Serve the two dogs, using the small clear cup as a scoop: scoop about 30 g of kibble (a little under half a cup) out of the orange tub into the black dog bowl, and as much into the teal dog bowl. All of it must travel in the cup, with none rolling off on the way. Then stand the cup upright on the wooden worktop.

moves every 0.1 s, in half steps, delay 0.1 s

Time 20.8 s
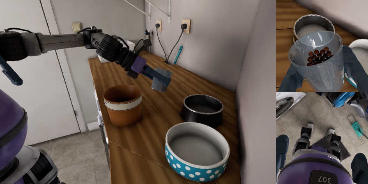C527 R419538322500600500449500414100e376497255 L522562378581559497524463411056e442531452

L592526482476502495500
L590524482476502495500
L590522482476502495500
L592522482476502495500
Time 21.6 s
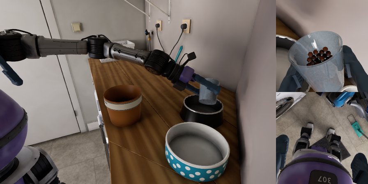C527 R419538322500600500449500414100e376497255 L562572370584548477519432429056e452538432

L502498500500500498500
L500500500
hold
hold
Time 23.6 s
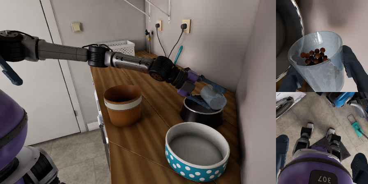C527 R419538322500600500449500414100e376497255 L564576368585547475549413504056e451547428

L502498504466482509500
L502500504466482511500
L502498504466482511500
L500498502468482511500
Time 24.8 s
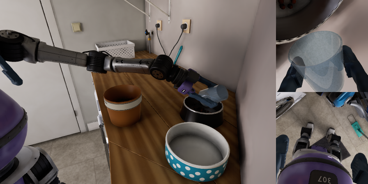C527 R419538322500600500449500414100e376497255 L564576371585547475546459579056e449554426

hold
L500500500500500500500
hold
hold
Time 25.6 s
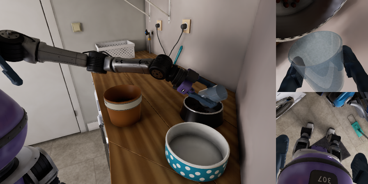C527 R419538322500600500449500414100e376497255 L562575371583549474548458577056e448554428

L426484510542538507500
L426484510542538507500
L426482512542538507500
L426478514542538507500
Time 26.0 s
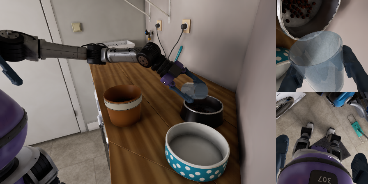C527 R419538322500600500449500414100e376497255 L546572373573561469568441544056e445547442

L426478514542538505500
L426480514540538505500
L426480514540538505500
L426480516542538505500
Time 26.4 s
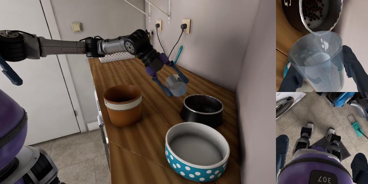C527 R419538322500600500449500414100e376497255 L529567376562573471577436504056e442541450

L428482518542538505500
L428484516542538505500
L430486516542538505500
L430488518542538505500
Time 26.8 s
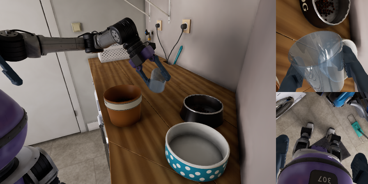C527 R419538322500600500449500414100e376497255 L514563379552583479574444463056e440536454

L432490518542538505500
L432494516542538503500
L434498516542538503500
L436502518542538503500e498486504
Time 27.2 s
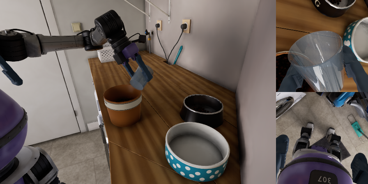C527 R419538322500600500449500414100e376497255 L499560383546588492559463429056e439533456

L438504516540538503500
L438508516540538505500
L442512513538536505500
L466506507524522501500
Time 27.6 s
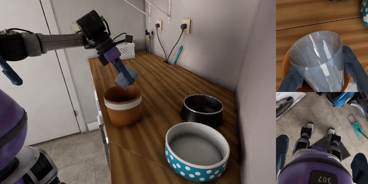C527 R419538322500600500449500414100e376497255 L485561386544590507536489407056e438531457

L490502502
hold
hold
L488508496493500526500
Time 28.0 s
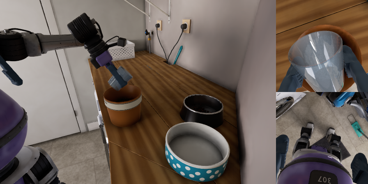C527 R419538322500600500449500414100e376497255 L480562387544589512526500404056e439531457

L476516495487500550500
L476518495483500558500
L480520495484500560500
L484520494485500558500
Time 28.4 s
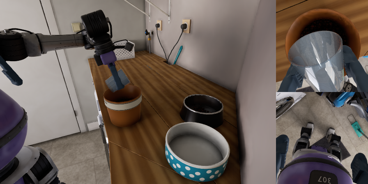C527 R419538322500600500449500414100e376497255 L476565386515599504527500404056e439532456

L486522494485500556500
L488526496485500554500
L492530498485500552500
L496532500487500548500
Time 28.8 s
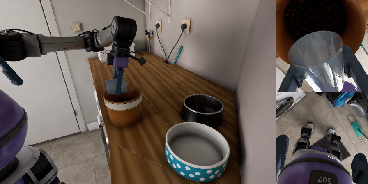C527 R419538322500600500449500414100e376497255 L473570385471595492526500404056e442535452

L498538500489500542500
L498548500493500532500
L500556500495500522500e506520484
L502550500498500506500
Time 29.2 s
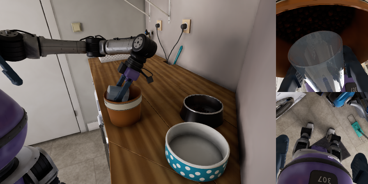C527 R419538322500600500449500414100e376497255 L472579385442580485527501404056e444541446

L504540502502500492500
L506532502506500482500
L508528502505500478500
L512522504505500480500
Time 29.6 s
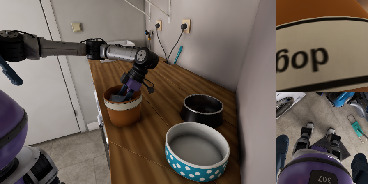C527 R419538322500600500449500414100e376497255 L473588385444582485526501404056e444543446

L516518506506500482500
L518514506504500486500
L518510506504500490500
L520508505502498492500
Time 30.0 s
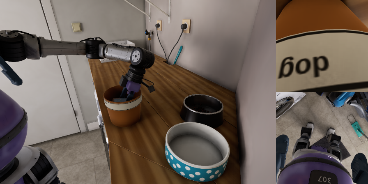C527 R419538322500600500449500414100e376497255 L476591386455588488526500404056e443542448

L522506505502498490500
L520504505504500486500
L516500506506500484500
L510496504505500478500
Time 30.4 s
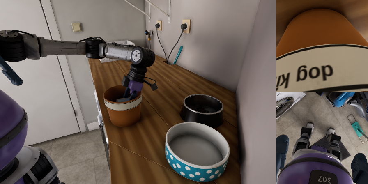C527 R419538322500600500449500414100e376497255 L480592387461592489527500404056e443542448

L506492502507500474500
L504490502509500468500
L502488500509500464500
L500488500509500462500
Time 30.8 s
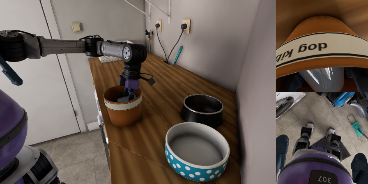C527 R419538322500600500449500414100e376497255 L482591388482598495527500404056e441540452

L500488500511500462500
L500490500511500462500
L502490500511500460500
L504492502511500458500
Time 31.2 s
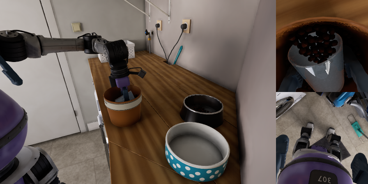C527 R419538322500600500449500414100e376497255 L482588388512599503527500404056e438537456

L504488502511500458500
L498468500509500462500
L494448498509500468500
L496442498507500472500
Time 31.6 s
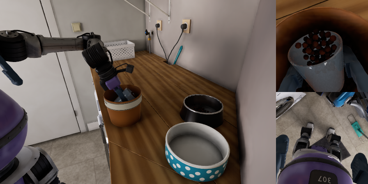C527 R419538322500600500449500414100e376497255 L482584388542590511526500404056e436537458

L498442498507500470500
L500440500509498468500
L500438500509498468500e510490490
L500440500509500468500
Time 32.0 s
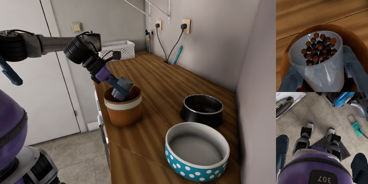C527 R419538322500600500449500414100e376497255 L482571387562577516527499404056e437535458

L502444500509500470500
L502468500506500482500
L500490500
hold
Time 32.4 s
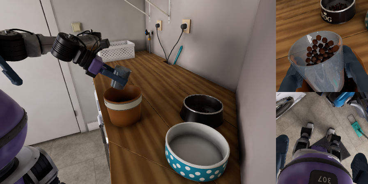C527 R419538322500600500449500414100e376497255 L482560387576562520526499404056e439534456

hold
hold
hold
hold
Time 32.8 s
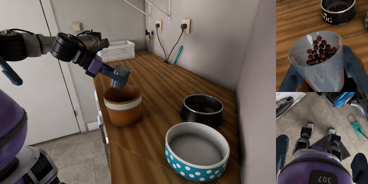C527 R419538322500600500449500414100e376497255 L482560387576562520526499404056e439534456

hold
hold
hold
L496508500495500522500
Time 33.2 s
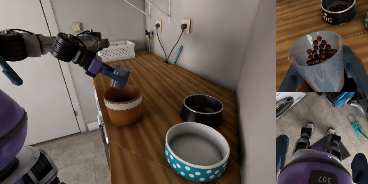C527 R419538322500600500449500414100e376497255 L482560387576562520526499404056e439534456

L492518498489500542500
L490520496487500550500
L488520496487500550500
L488516496487500550500
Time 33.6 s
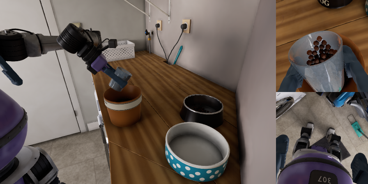C527 R419538322500600500449500414100e376497255 L480563387558580516527500404056e438533457

L490514496485500550500
L492512496485500550500
L492512498487502550500
L492510498487502550500
